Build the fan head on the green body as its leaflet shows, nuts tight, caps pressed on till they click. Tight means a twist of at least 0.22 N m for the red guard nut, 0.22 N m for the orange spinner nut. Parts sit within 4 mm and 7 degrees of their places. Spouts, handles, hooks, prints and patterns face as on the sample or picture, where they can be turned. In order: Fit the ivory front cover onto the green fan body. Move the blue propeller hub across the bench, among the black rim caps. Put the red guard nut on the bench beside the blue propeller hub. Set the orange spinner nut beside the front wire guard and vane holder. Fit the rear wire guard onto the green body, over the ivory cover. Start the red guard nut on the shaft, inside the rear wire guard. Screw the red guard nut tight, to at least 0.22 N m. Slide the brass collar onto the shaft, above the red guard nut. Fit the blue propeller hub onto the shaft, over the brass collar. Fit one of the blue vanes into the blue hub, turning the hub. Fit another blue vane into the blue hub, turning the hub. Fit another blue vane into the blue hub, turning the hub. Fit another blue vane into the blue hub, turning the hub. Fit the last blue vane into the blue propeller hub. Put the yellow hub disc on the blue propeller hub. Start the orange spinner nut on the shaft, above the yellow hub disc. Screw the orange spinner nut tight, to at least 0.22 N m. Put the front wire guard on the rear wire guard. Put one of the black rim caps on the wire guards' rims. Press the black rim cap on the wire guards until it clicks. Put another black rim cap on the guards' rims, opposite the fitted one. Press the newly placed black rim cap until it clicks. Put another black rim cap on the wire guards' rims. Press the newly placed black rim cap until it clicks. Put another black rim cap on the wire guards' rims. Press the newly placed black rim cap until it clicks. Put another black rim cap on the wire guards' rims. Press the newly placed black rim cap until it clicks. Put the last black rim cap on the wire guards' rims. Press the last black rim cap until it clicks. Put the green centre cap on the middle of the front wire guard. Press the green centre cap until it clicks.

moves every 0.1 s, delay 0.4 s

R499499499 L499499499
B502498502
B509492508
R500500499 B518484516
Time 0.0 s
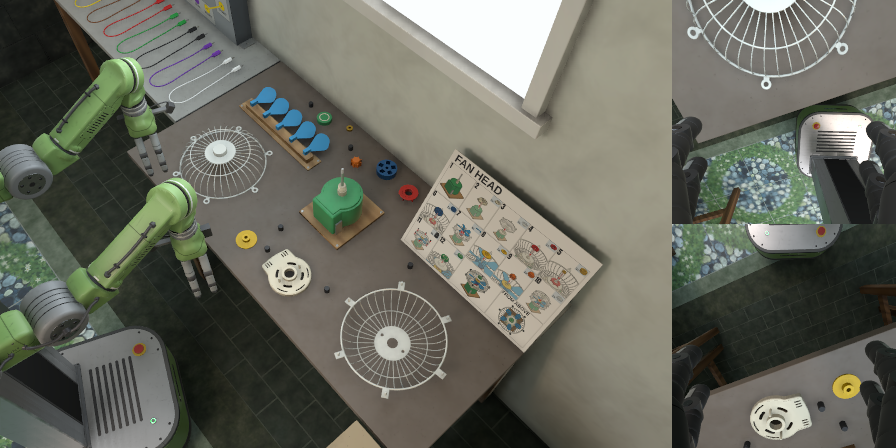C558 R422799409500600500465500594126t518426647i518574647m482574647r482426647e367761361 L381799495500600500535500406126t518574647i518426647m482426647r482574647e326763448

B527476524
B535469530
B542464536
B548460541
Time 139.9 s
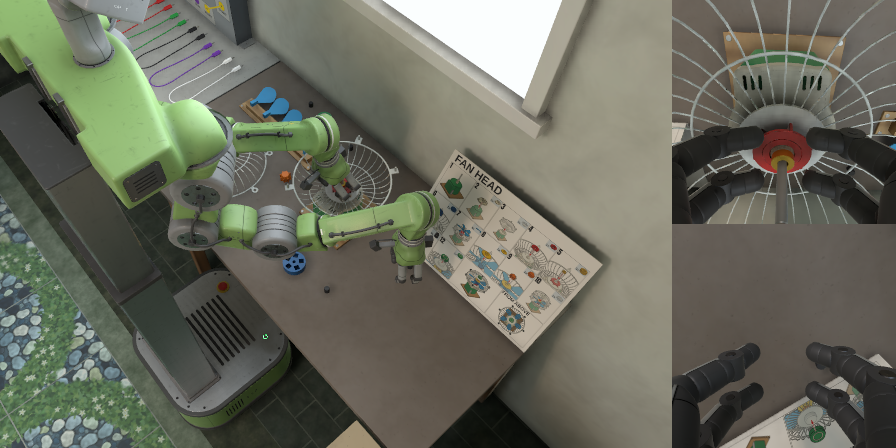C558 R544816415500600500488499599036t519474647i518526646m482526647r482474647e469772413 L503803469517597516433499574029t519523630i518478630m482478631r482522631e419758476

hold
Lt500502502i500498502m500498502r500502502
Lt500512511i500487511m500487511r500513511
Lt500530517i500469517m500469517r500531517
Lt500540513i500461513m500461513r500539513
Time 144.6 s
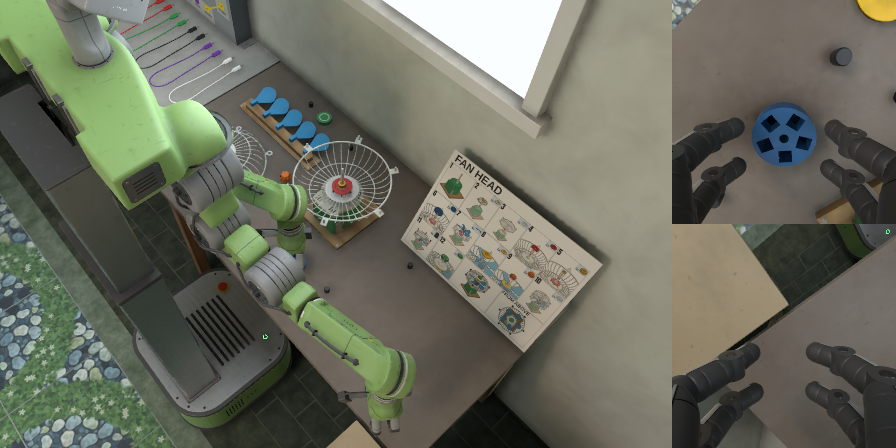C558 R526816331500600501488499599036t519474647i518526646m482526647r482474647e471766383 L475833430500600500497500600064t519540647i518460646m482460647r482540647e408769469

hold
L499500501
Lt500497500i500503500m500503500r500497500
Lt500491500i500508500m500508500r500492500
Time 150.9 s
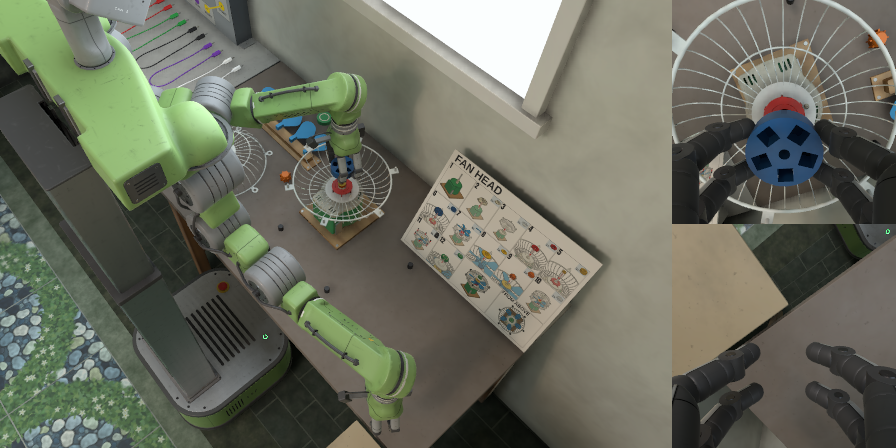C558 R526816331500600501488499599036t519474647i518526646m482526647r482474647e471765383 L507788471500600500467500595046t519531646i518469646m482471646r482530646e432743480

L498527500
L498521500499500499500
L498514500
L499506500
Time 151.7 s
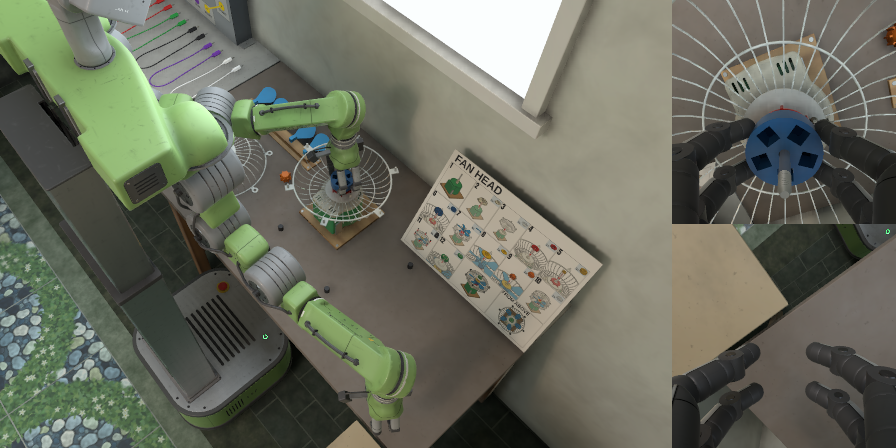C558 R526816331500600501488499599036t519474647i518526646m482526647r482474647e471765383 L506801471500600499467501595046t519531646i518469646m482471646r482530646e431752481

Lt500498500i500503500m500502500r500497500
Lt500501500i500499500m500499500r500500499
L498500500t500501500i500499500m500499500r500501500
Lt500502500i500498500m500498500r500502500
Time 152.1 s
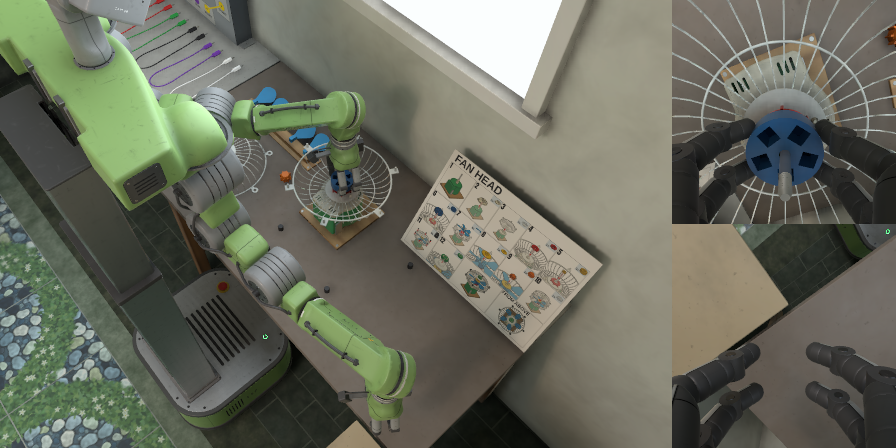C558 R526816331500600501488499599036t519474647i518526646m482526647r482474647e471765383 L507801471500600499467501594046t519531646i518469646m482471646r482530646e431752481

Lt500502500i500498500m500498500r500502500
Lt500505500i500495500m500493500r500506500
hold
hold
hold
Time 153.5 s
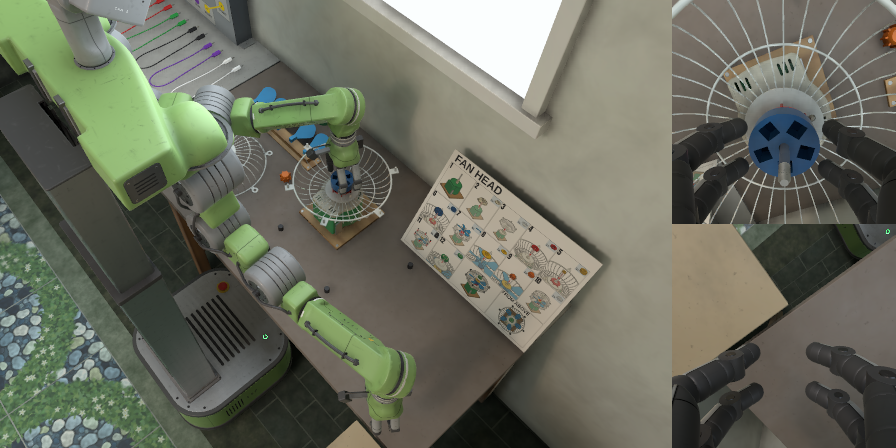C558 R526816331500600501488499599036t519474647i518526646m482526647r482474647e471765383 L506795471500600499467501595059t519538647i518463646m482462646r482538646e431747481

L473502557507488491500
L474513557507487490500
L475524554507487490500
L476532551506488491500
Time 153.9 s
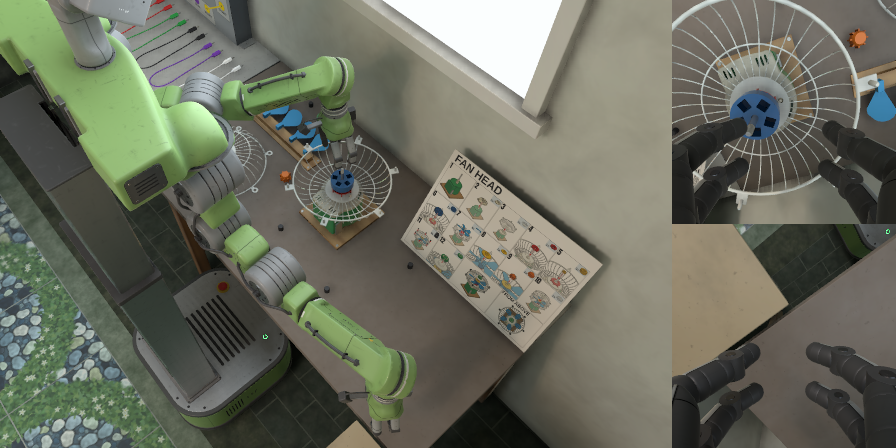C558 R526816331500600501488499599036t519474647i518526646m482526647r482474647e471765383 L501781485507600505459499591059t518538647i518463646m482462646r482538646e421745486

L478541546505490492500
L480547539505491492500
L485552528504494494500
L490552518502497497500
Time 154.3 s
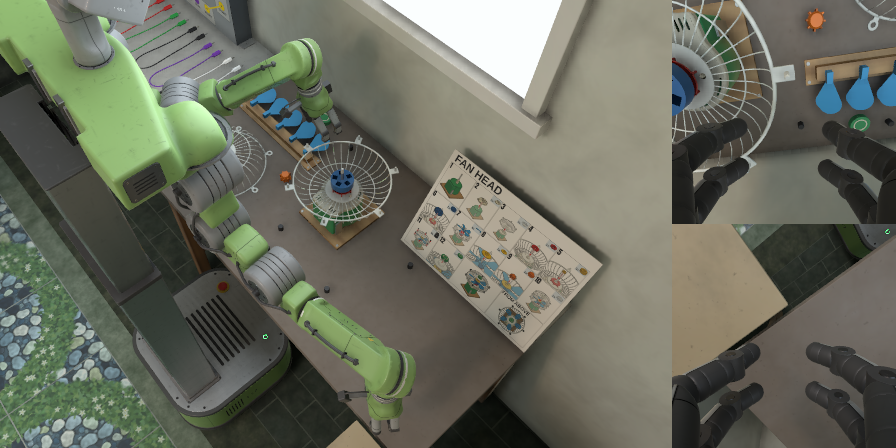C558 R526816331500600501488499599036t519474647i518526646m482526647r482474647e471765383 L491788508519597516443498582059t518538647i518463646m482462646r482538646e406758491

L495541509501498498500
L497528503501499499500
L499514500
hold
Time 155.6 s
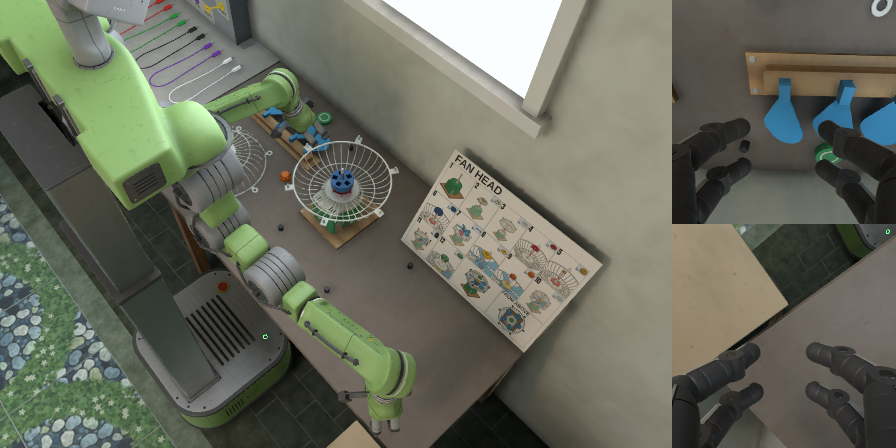C558 R526816331500600501488499599036t519474647i518526646m482526647r482474647e471765383 L484817524527593524434500575045t518530647i518469646m482469646r482531646e394774492

Li500503501r500497501
Lt500501501i500499501m500499501r500501501
Lt500496499i500506499m500506499r500494499
Lt501500500i500501500m500501500r500498500
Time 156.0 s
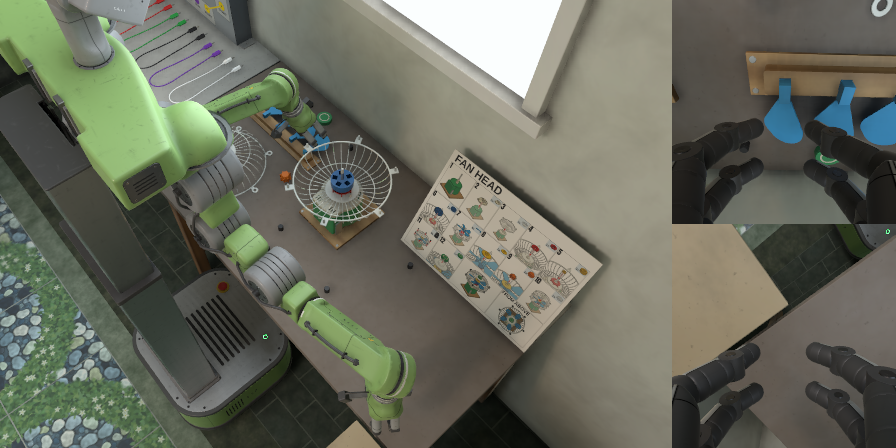C558 R526816331500600501488499599036t519474647i518526646m482526647r482474647e471765383 L484817524527593524434500575028t518522646i518478645m482478645r482523645e394774492

Lt500497499i500504499m500503499r500496499
L498504500t500501501i500498501m500498501r500501501
L498513500
L498521500
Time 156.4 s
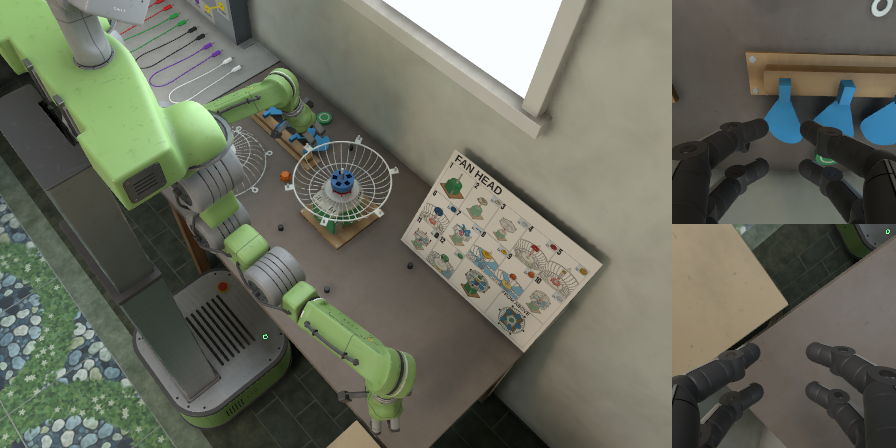C558 R526816331500600501488499599036t519474647i518526646m482526647r482474647e471765383 L484817524527593524434500575021t518519646i518482646m482482646r482519646e394774492

L499524500t500501500r500501500
L499521500
L499516500
L499510500
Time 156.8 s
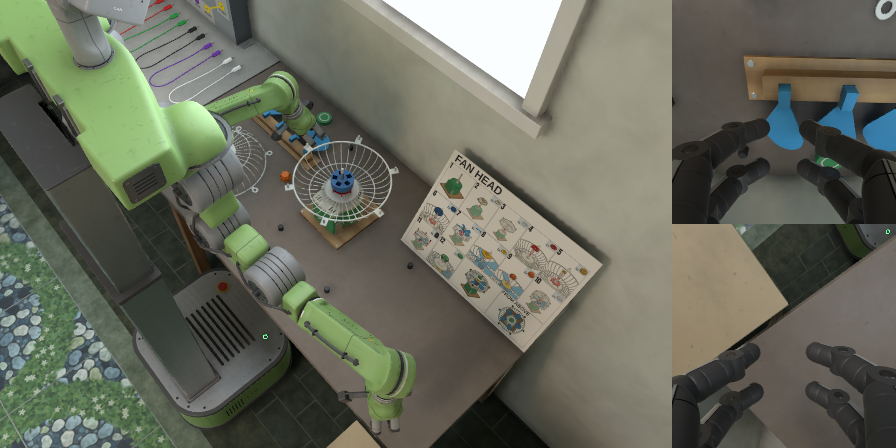C558 R526816331500600501488499599036t519474647i518526646m482526647r482474647e471765383 L484822524527593524434500575024t518520647i518480647m482480647r482520647e393776491

hold
hold
hold
hold
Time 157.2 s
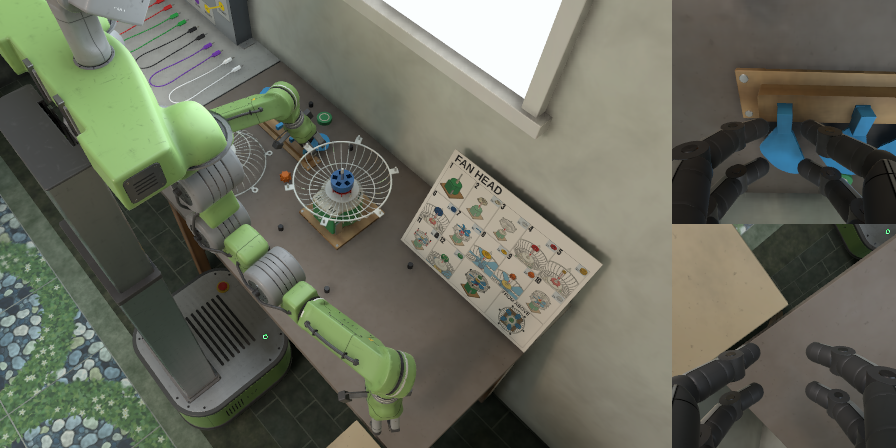C558 R526816331500600501488499599036t519474647i518526646m482526647r482474647e471765383 L484830524527593524434500575024t518520647i518480647m482480647r482520647e393778491

Lt500497500i500503500m500503500r500497500
Lt500495500i500505500m500505500r500495500
Lt500495500m500505500r500495500
Lt500495500i500505500m500505500r500495500
Lt500495500i500505500m500505500r500495500
Lt500495500i500505500m500505500r500495500
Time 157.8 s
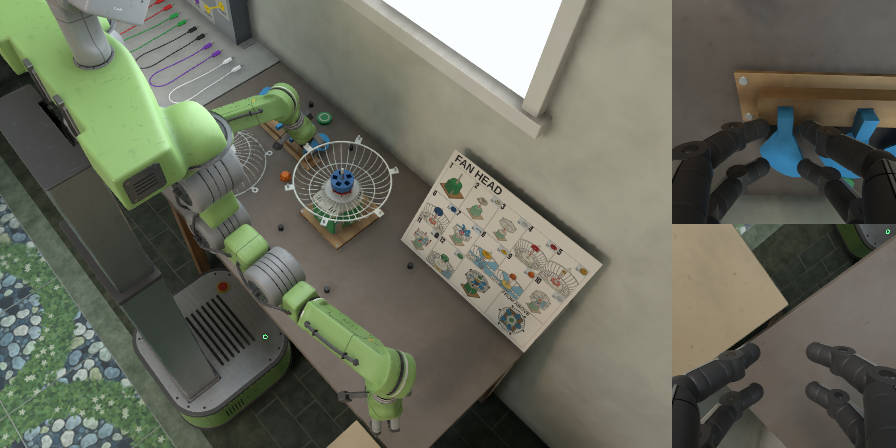C558 R526816331500600501488499599036t519474647i518526646m482526647r482474647e471765383 L484830524527593524434500575020t518517647i518482647m482482647r482518647e392778491

Lt500495500i500505500m500505500r500495500
Lt500500499i500501500m500505500r500495500
L499501500i500500499m500505500r500495500
Lt500497499i500503499m500501500r500499500
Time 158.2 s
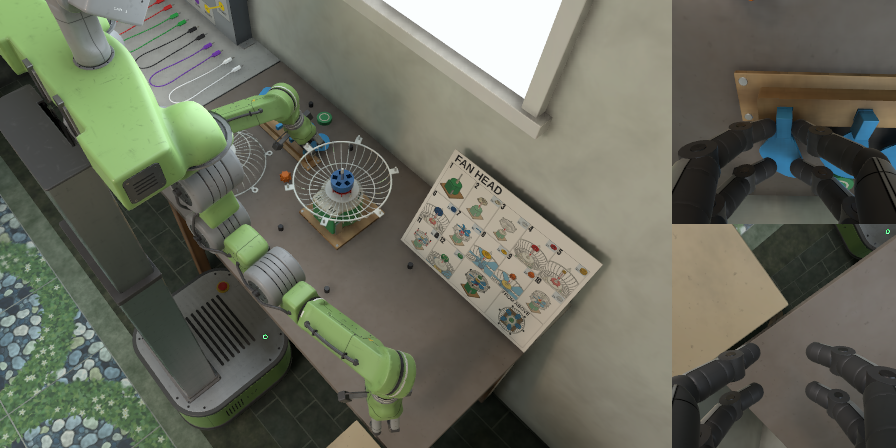C558 R526816331500600501488499599036t519474647i518526646m482526647r482474647e471765383 L484829524527593524434500575010t518512647i518486647m482488647r482512647e392778491

Lt500491497i500510496m500507496r500493496
Lt500486495i500517493m500514492r500486492
Lt500484493i500522490m500518490r500482490
hold
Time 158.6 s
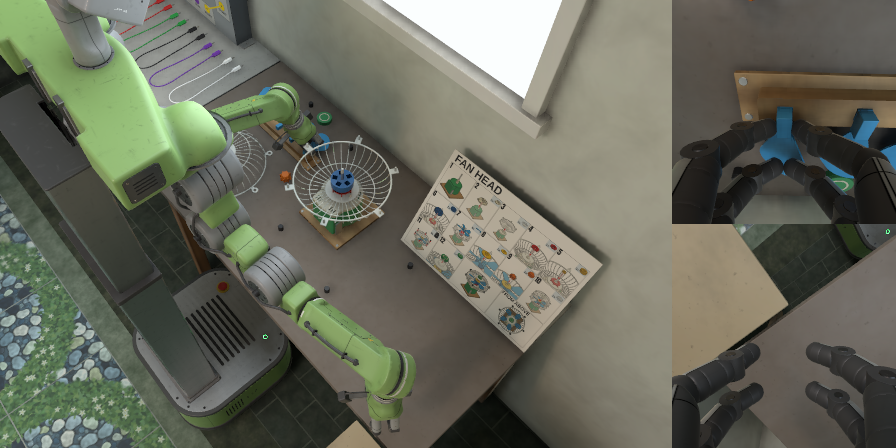C558 R526816331500600501488499599036t519474647i518526646m482526647r482474647e471765383 L484830524527593524434500575010t518512647i518487647m482493647r482507647e392778491

hold
L499496500
L499490500499500500500
L499483500t500488494i500518492m500514493r500487493
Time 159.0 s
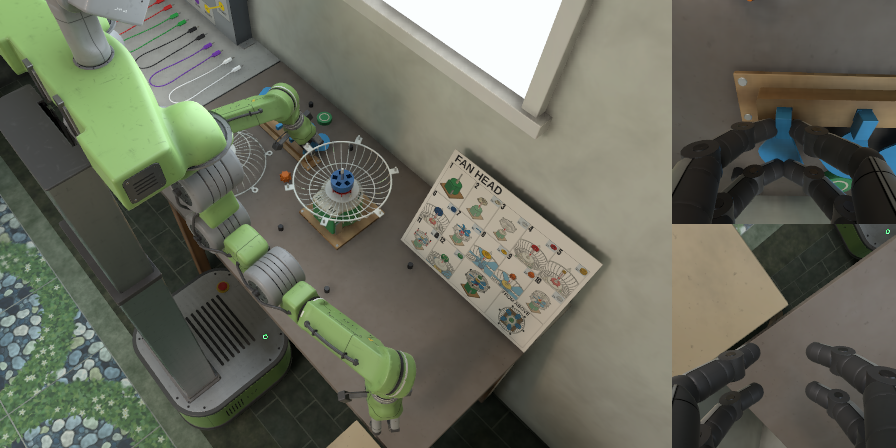C558 R526816331500600501488499599036t519474647i518526646m482526647r482474647e471765383 L484830524527593524434500575007t518510647i518488646m482495645r482505645e392778491

L499478500t500492497i500512496m500508497r500492497
L500469499500500499500t500493498i500510497m500506498r500494498
L503459498500501499500i500511496m500506497
L508448494499502498500t500493497
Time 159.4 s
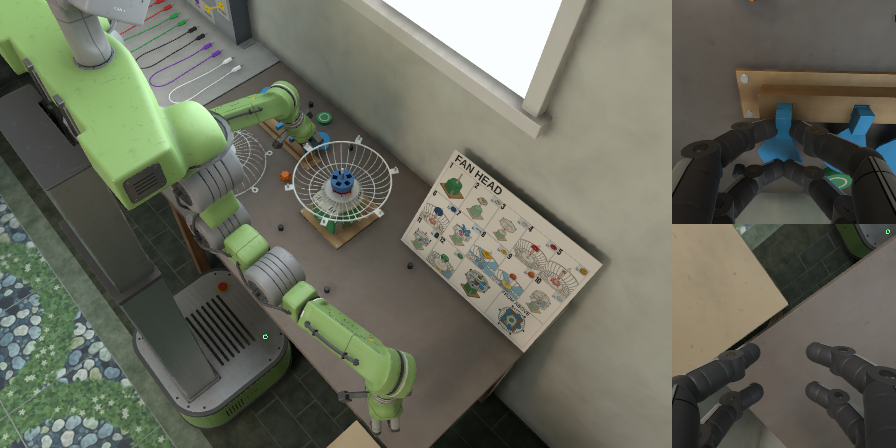C558 R526816331500600501488499599036t519474647i518526646m482526647r482474647e471765383 L484826524527594523434500575007t518510647i518488646m482495645r482505645e393777491

L514443489499503497500t500492496i500512495m500508496r500493496e517483502
L520443482499504495500t500490495i500514494m500510495r500491495e520485501
Re500499500 L523448476498505493500t500489495i500516493m500511494r500489494e522491499
Re500498500 L526457468498507491500t500493497i500511496m500506497r500494497e520495497
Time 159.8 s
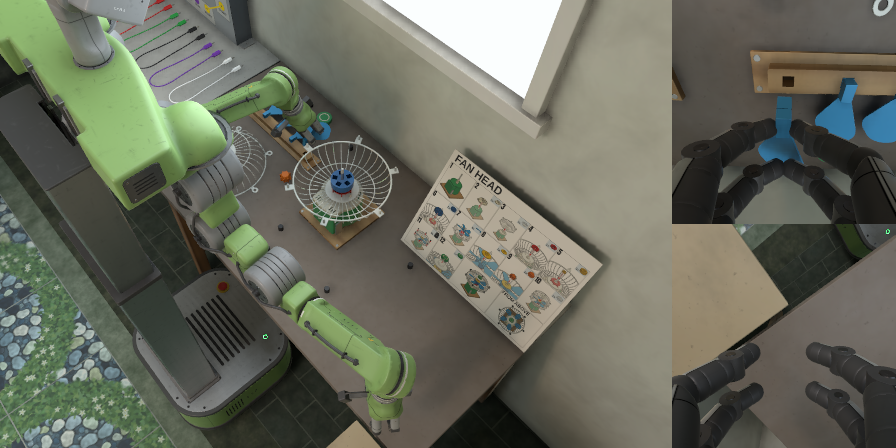C558 R526816331500600501488499599036t519474647i518526646m482526647r482474647e471765383 L486811522528593522435502576008t518511647i518487647m482494646r482506646e395772492

Re500498500 L527466461498508490500r500494498e516497494
L527478453498509489500
L526487448498509489500
L524497446498509489500t500491497i500513495m500508497r500491497
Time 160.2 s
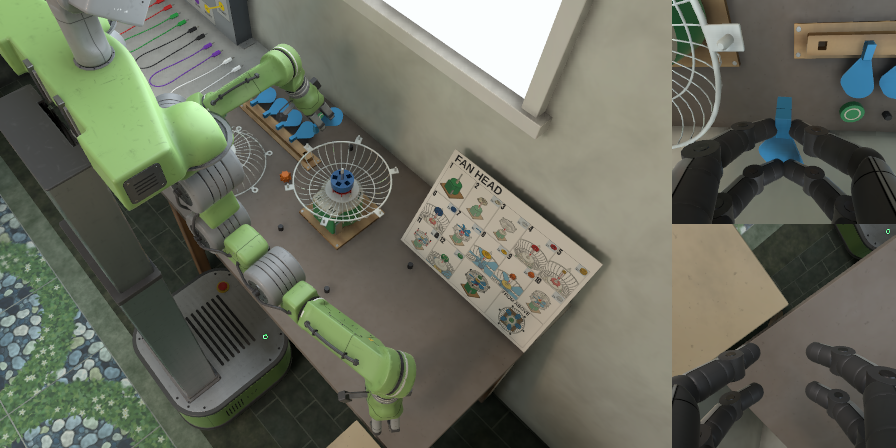C558 R526816331500600501488499599036t519474647i518526646m482526647r482474647e471765383 L496789513539590518441509580007t518510647i518487647m482494645r482506645e403768491

R499499500 L521503448499508490500t500490496i500515494m500510496r500490495
L516506455499506492500t500488495i500517493m500512494r500488494
L511506465500504494500t500487494i500519492m500514493r500486493
L506508480500502496500t500486493i500521491m500516492r500485492
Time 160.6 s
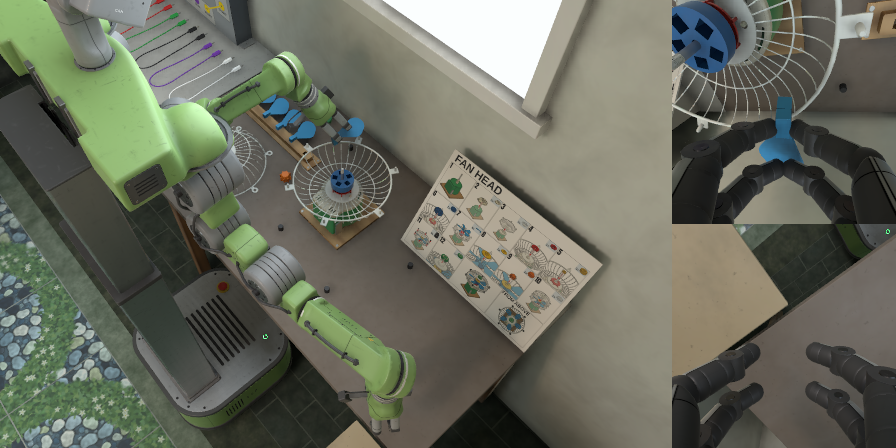C558 R526816331500600501488499599036t519474647i518526646m482526647r482474647e471765383 L507783492553584511454519587007t518511647i518487647m482494645r482506646e407768487

L502508492t500490495i500515494m500510495r500490495
L499506498t500493497i500510496m500506497r500494497
L498502500
hold
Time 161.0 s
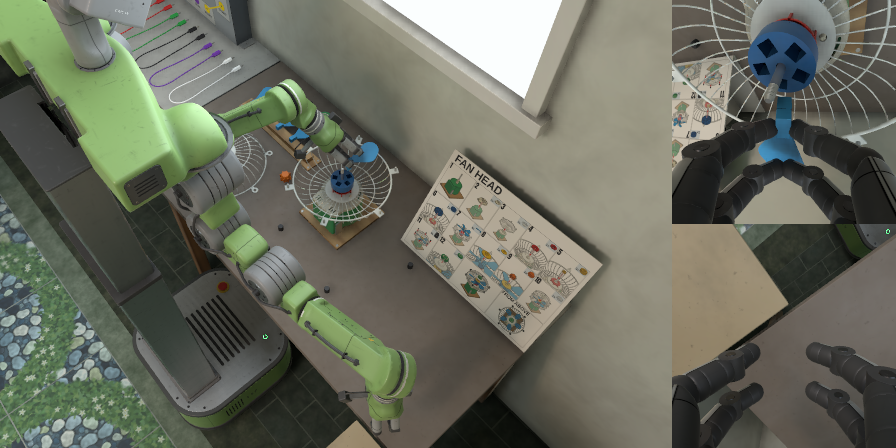C558 R526816331500600501488499599036t519474647i518526646m482526647r482474647e471765383 L513786477560579507461522589007t518510647i518488647m482494645r482505645e407771483

hold
L499500500499501500500
L498502500499501499500
L497504500499501498500
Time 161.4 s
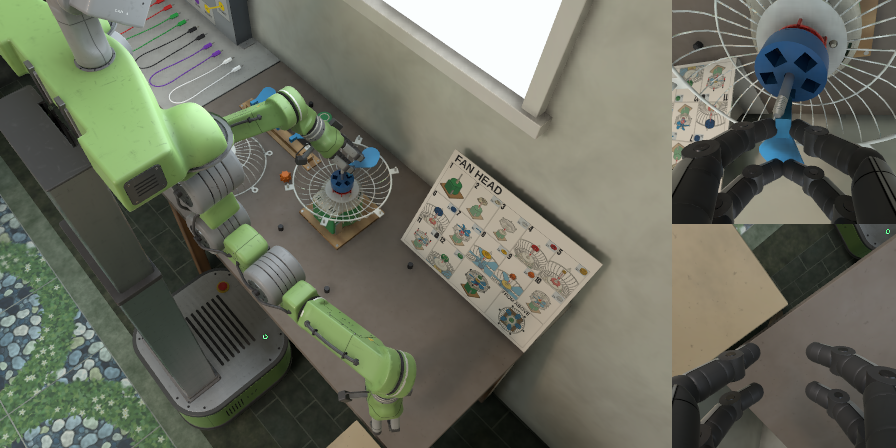C558 R526816331500600501488499599036t519474647i518526646m482526647r482474647e471765383 L513787476561579507461523589008t518511647i518487647m482494645r482506645e406772482

L496504501499501498500
L496503501499501499500
L497502501
L496502500
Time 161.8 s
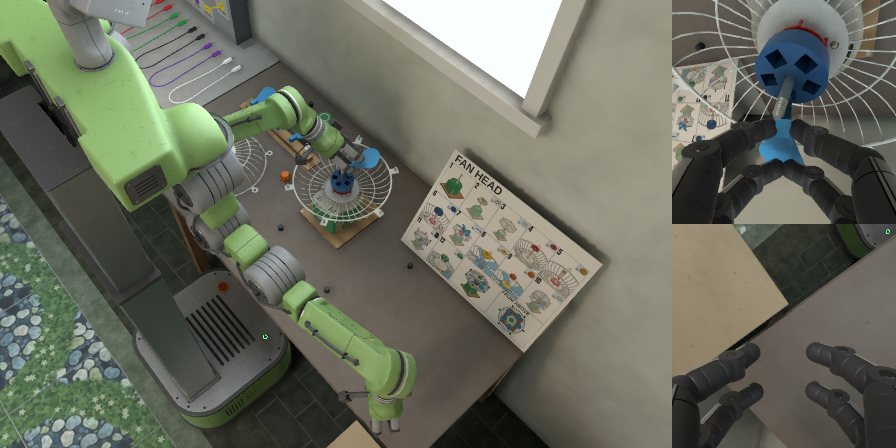C558 R526816331500600501488499599036t519474647i518526646m482526647r482474647e471765383 L513788476562578505462524589008t518511647i518487647m482494645r482506645e405773483

L496502499502500501500
L498501497507500504500
L501502495511500506500t501492497i499513495m500509497r500492497
L503502495510501509500t501490496i499515494m500511496r500490496
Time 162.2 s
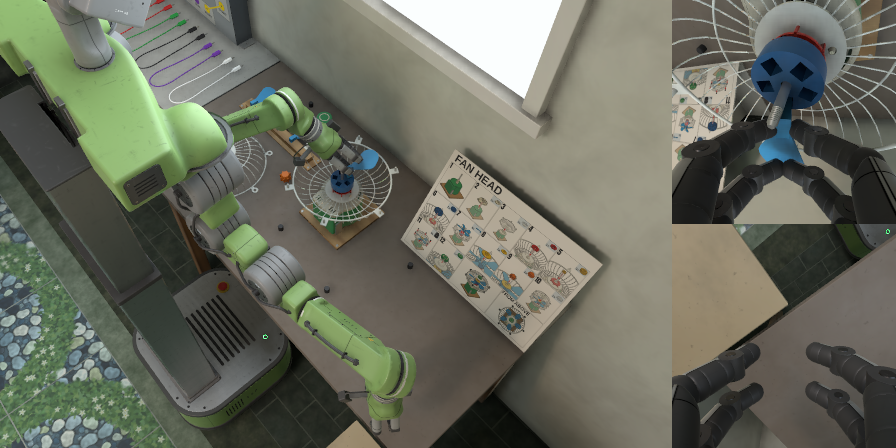C558 R526816331500600501488499599036t519474647i518526646m482526647r482474647e471765383 L512789476563578504463525589008t518511647i518487647m482494645r482506645e404774483

L504502496508501511500t500489495i499517493m500513494r500488494
L504501498504500512500t500493497i499511496m500506497r500494497
L503502500499500511500
L503503502497500509500
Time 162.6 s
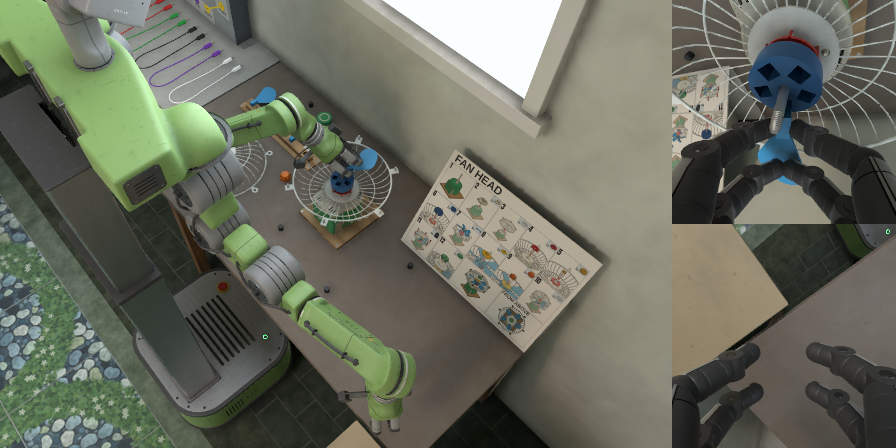C558 R526816331500600501488499599036t519474647i518526646m482526647r482474647e471765383 L512790475556582513462512592007t518511647i518487647m482494646r482506646e408771481

L502504502497500507500
L501504501497500506500
L500504501497500504500
L500505501
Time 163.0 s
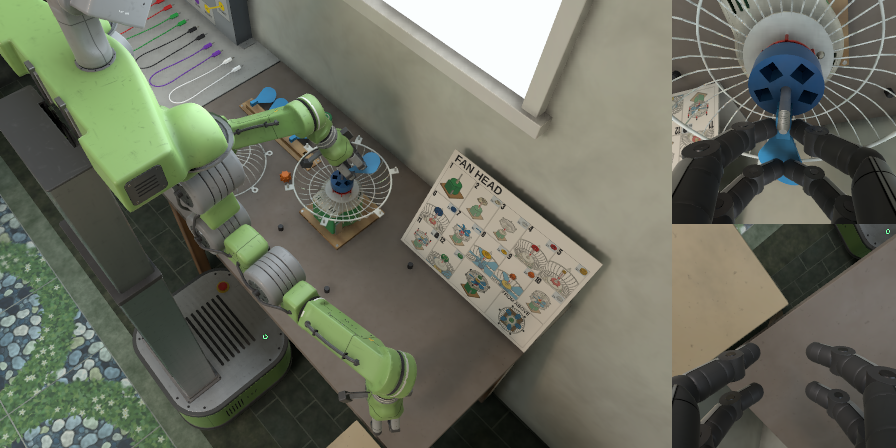C558 R526816331500600501488499599036t519474647i518526646m482526647r482474647e471765383 L514792475543589514461504592008t518511647i518487647m482494646r482506645e417765479

L499504500500500501500
hold
hold
Lt500491496i499513495m500508496r500492496
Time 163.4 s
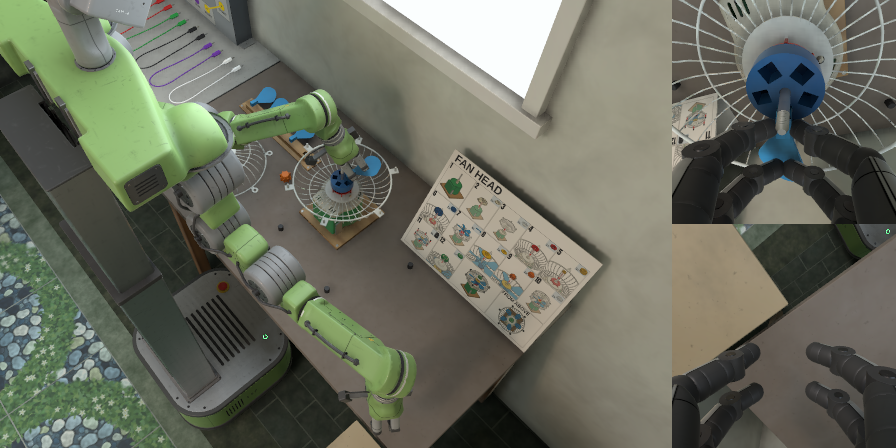C558 R526816331500600501488499599036t519474647i518526646m482526647r482474647e471765383 L515794475538592511461505592008t518511647i518487647m482494646r482506645e420763480

Lt500490496i499515494m500510495r500490495
L499500499500503500500t500488495i499518492m500513494r500487494
L499500498500508500500t501486494i499520491m500515493r500485493
L500500496499516500500t501485493i499521490m500517491r500483491
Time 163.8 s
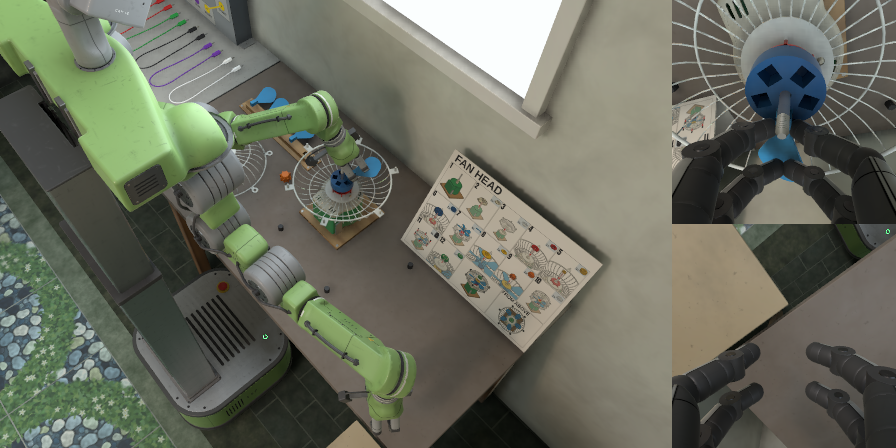C558 R526816331500600501488499599036t519474647i518526646m482526647r482474647e471765383 L515794475537592512461504592007t518511647i518487647m482494645r482506645e420763480

L500500493499524500500t500487494i499519491m500514493r500486493
L500500491500530499500t500486493i499520490m500515492r500485492
L499500490500533499500i499521490m500516492r500484492
L498500490500534500500
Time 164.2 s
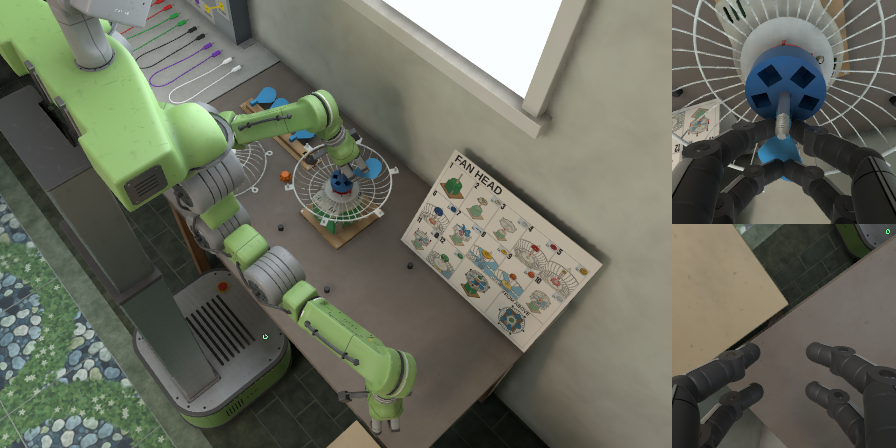C558 R526816331500600501488499599036t519474647i518526646m482526647r482474647e471765383 L515794474538592507472504596007t518510647i518488647m482495645r482505645e420763481

L497500491500533500500i499521490
L496500491500533500500
L495500491499533500500
L494500492499531500500
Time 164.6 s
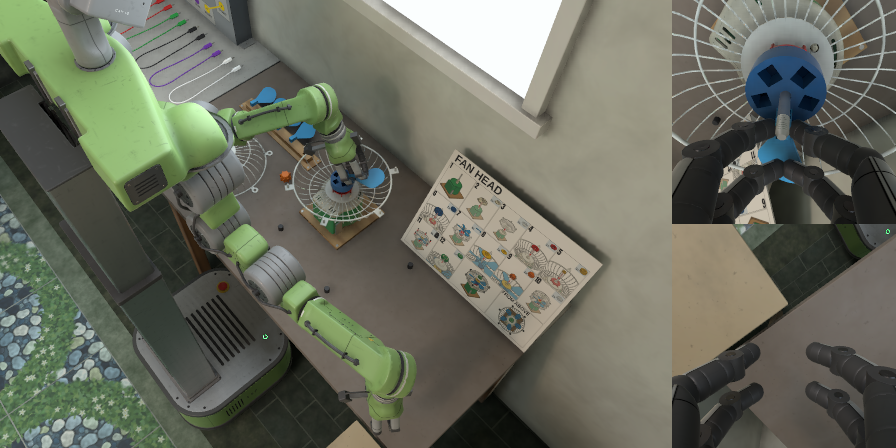C558 R526816331500600501488499599036t519474647i518526646m482526647r482474647e471765383 L516794470537592490516504599007t518510647i518488647m482495645r482505645e420764483

L494500493500529500500
L494500495500523499500
L496500497500514500500
L497500499500507500500t501488495i499518492m500514493r500486493
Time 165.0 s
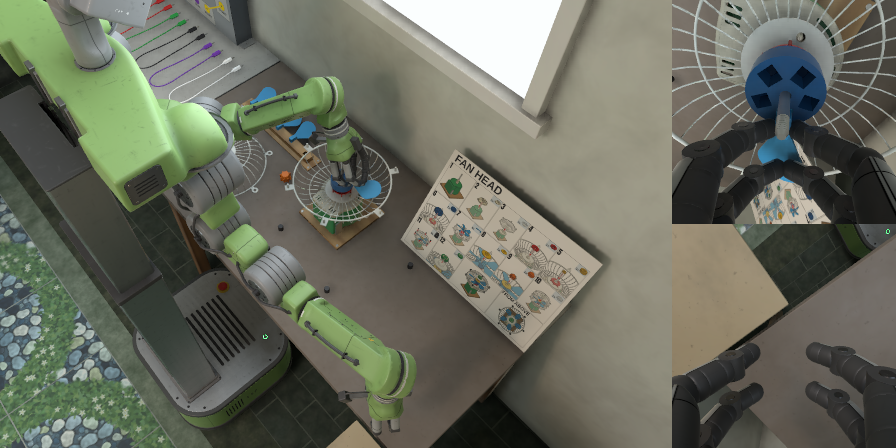C558 R526816331500600501488499599036t519474647i518526646m482526647r482474647e471765383 L514794465529592474558505581007t518510647i518488647m482495645r482505645e423763485

Lt501487494i499520490m500515492r500485492
Lt500486494i499522490m500516492r500484492
Li499522490
Li499521490
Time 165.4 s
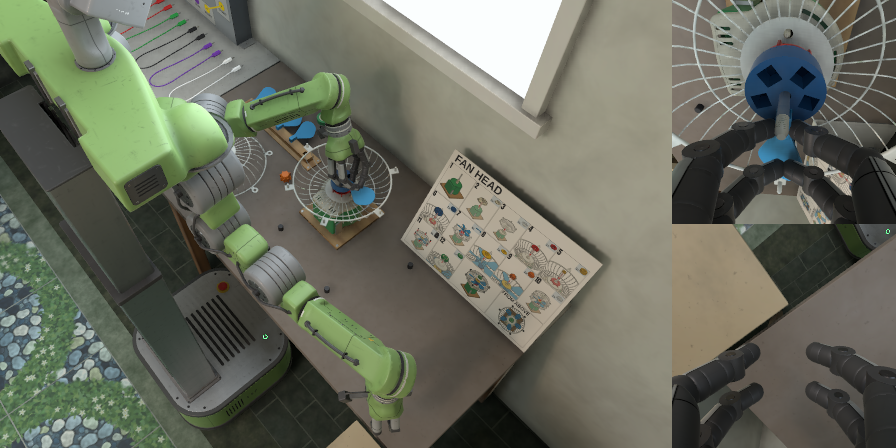C558 R526816331500600501488499599036t519474647i518526646m482526647r482474647e471765383 L513795464522592468576504565007t518510647i518488647m482495645r482505645e426762486

Lt500493497i500511496m500508496r500492496
Lt501500500i500501500m500501500r500499500
Lt500501500i500499500m500499500r500501500
Lt500502500i500499500m500499500r500501500
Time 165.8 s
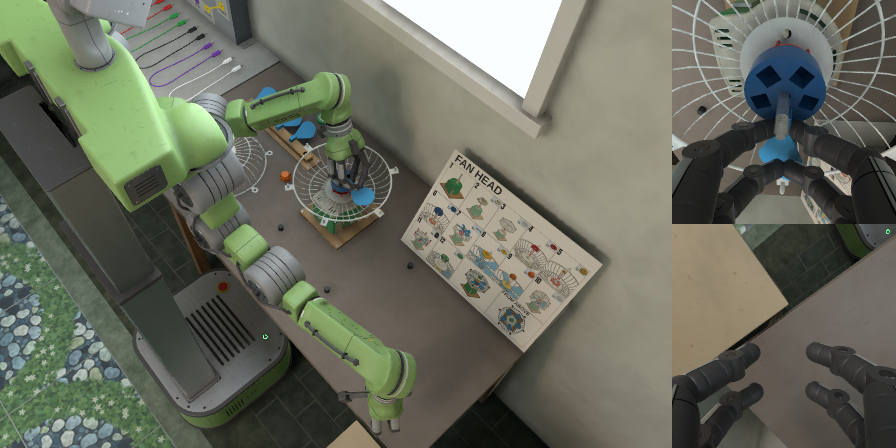C558 R526816331500600501488499599036t519474647i518526646m482526647r482474647e471765383 L513795464522592468576504565006t518510647i518488647m482495645r482505645e426762486

Lt500502500i500498500m500498500r500502500
Lt500503500i500498500m500498500r500502500
Lt501509500i500491499m500490500r500510500
Lt501511500i500490499m500489500r500511500
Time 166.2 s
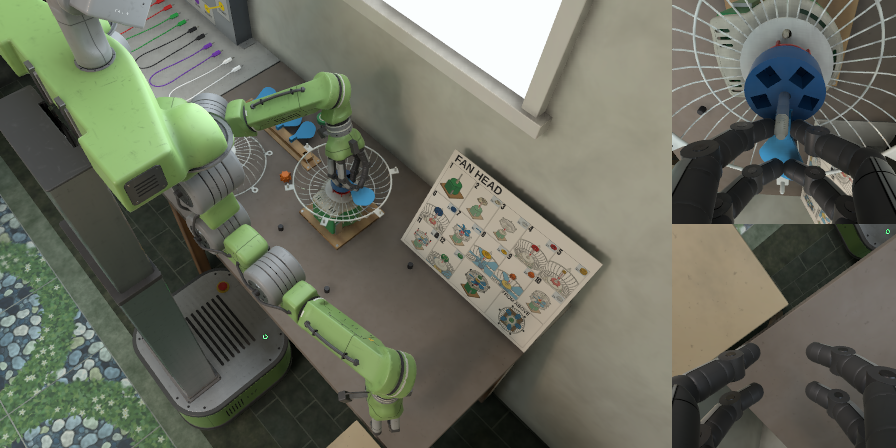C558 R526816331500600501488499599036t519474647i518526646m482526647r482474647e471765383 L513795464522592468576504565010t518512647i518486647m482493646r482507646e426762486

Lt501510500i500491500m500491501r500509501
Lt500504500i500496500
L499495499t500498500i500502500
L498491499i500504500m500499500
